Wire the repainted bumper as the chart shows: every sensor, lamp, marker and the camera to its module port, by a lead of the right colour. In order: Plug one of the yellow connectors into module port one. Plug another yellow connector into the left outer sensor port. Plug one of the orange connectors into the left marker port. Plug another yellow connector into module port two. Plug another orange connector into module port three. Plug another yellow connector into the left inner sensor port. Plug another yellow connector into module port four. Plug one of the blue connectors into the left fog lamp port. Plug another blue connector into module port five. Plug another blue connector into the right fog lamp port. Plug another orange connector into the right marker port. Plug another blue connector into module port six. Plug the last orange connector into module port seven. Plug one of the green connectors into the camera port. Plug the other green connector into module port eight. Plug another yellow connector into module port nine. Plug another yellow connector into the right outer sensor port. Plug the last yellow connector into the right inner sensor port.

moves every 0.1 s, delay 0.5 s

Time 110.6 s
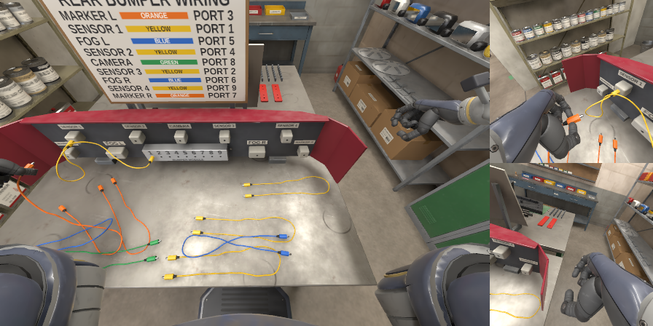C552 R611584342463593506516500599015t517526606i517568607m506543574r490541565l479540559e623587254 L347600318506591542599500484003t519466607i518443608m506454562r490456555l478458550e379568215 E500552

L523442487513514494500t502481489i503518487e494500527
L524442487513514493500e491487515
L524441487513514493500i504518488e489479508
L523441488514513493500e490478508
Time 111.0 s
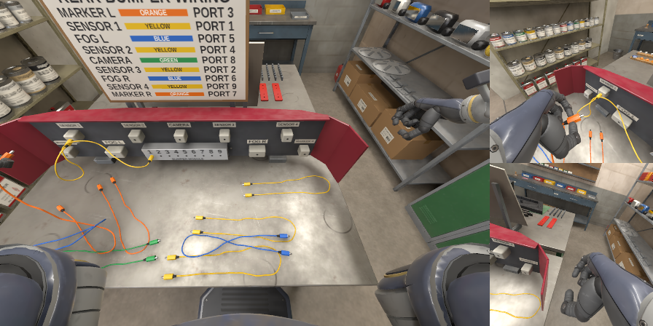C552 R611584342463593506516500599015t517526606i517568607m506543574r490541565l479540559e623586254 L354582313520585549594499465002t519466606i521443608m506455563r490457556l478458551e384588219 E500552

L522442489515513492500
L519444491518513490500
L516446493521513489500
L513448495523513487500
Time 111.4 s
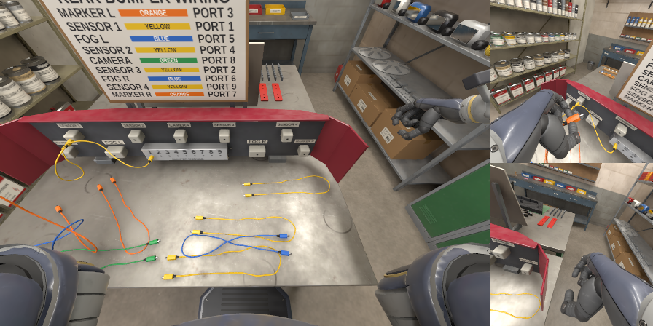C552 R611584342463593506516500599015t517526606i517568607m506543574r490541565l479540559e623586253 L365557308537572559585499447002t519466606i519443608m506455563r490457556l478458551e382589228 E500552

L512449496524513486500
L512450497524513486500
L512450497523512486500
L512451498523511486500
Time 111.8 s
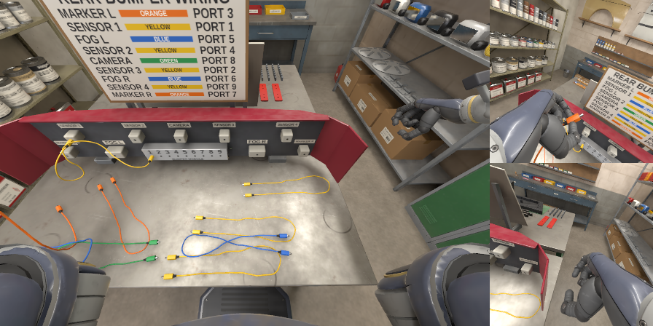C552 R611584342463593506516500599015t517526606i517568607m506543574r490541565l479540559e623586254 L375531304557552564573505432002t519466606i518443608m506455563r490457556l478458551e378581232 E500552

L511454498521510487500
L507459499515508489500
L504464499510506492500
L503468498506503495500t501484491i503516489m500500499r500500499
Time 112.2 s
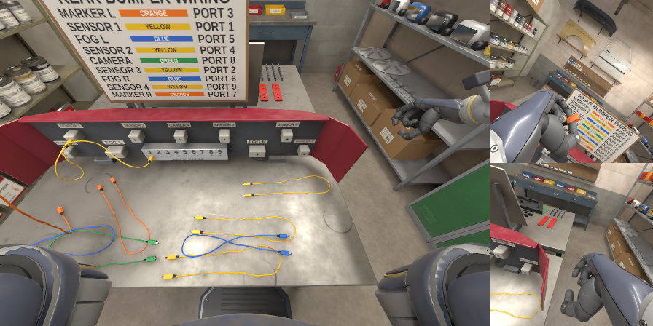C552 R611584342463593506516500599015t517526606i517568607m506543574r490541565l479540559e623586254 L381507302576516563561518422002t519466606i518443608m506455563r490457556l478458551e377580241 E500552

L501470498503501496500t501489495i503512493l500500499
L501470499502501497500t500493497i501509495
L500470499i502509495
L500468499501500499500t500492496
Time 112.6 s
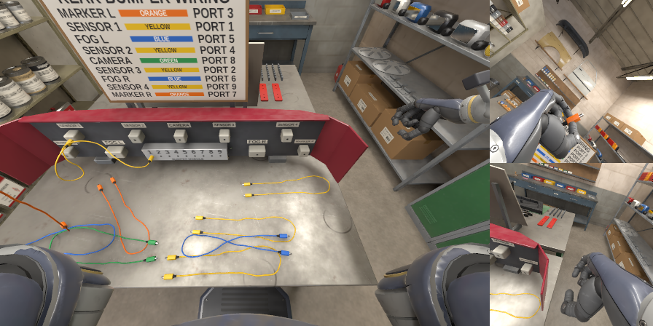C552 R611584342463593506516500599015t517526606i517568607m506543574r490541565l479540559e623586253 L386486301585484551553530421002t519466606i518443608m506455563r490457556l478458551e378578251 E500552

L500467499l500500501
L501469499
L501473498
L500481498
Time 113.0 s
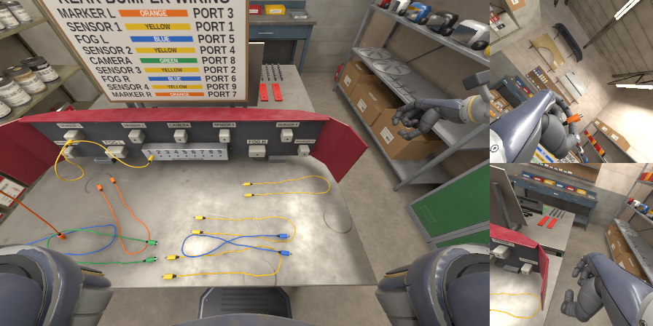C552 R611584342463593506516500599015t517526606i517568607m506543574r490541565l479540559e623586253 L386472301585476547552532421002t519466606i518443608m506455562r490457555l478458550e376569254 E500552

L500489498
L500495498
hold
hold
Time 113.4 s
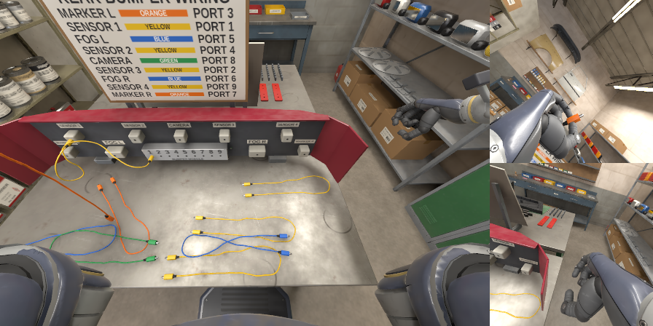C552 R611584342463593506516500599015t517526606i517568607m506543574r490541565l479540559e623586253 L386458301585475546552532421003t519466606i519443608m506455562r490457555l478458551e376556254 E500552

hold
hold
hold
hold
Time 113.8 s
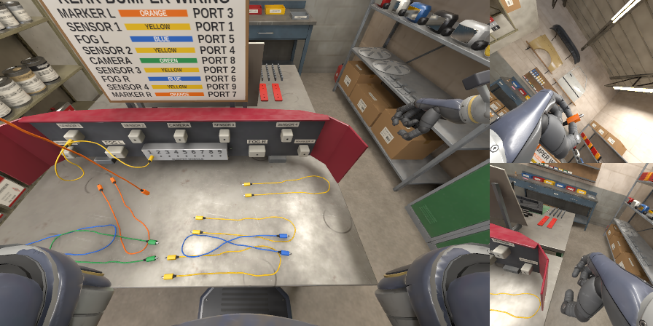C552 R611584342463593506516500599015t517526606i517568607m506543574r490541565l479540559e623586253 L386453301585475546552532421003t519466606i519443608m506455562r490457555l477458551e376551253 E500552

hold
hold
hold
hold
